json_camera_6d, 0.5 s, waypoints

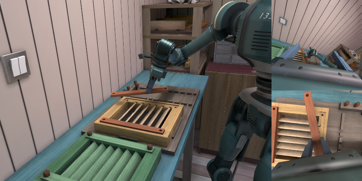R 60 -8 1033, -32 83 45, 8 -45 89, 28. L 278 -318 626, -75 -5 66, 54 -63 56, 110. Base. Camera 529, -4 -92 -38
{"right": {"position": [0.060, -0.008, 1.033], "rotation": [-0.945, -0.319, -0.075, 0.081, -0.449, 0.890], "gripper": 0.028}, "left": {"position": [0.278, -0.318, 0.626], "rotation": [-0.392, -0.775, -0.496, 0.537, -0.631, 0.561], "gripper": 0.110}, "base": [0.000, 0.000, 0.000]}

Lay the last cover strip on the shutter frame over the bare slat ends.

{"right": {"position": [0.107, 0.013, 1.033], "rotation": [-0.843, -0.513, 0.158, 0.381, -0.365, 0.849], "gripper": 0.023}, "left": {"position": [0.278, -0.318, 0.626], "rotation": [-0.392, -0.775, -0.496, 0.536, -0.631, 0.561], "gripper": 0.110}, "base": [0.000, 0.000, 0.000]}
